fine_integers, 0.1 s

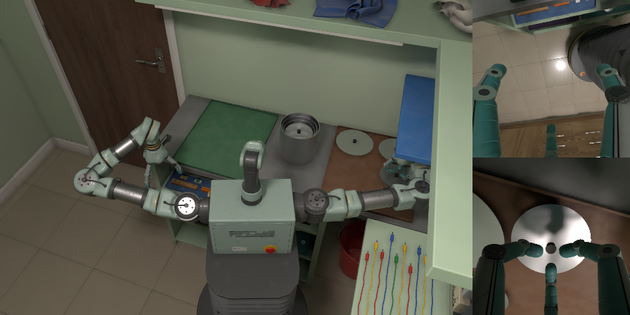R 356 -639 37, 0 0 -100, -82 58 0, 27, tips 0 -22 133, 19 11 132, -19 10 132. L 294 368 142, 0 0 -100, 0 -100 0, 142, tips 0 82 147, 71 -41 147, -71 -41 147. Base. Camera -743 12 1351, 68 3 -74, 1 -100 -3
35627,-63928,3654,-14444,27898,38,2745,0,-2201,13270,1895,1084,13226,-1868,1031,13209,29423,36842,14238,-31411,-38,31,14210,0,8200,14657,7109,-4104,14653,-7109,-4103,14653,0,0,0

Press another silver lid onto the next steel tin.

35668,-63935,1552,-14457,27903,32,2611,0,-1947,13270,1754,994,13233,-1724,989,13209,29425,36850,14229,-31416,-38,31,14210,0,8201,14657,7110,-4104,14652,-7110,-4103,14653,-5,2,1
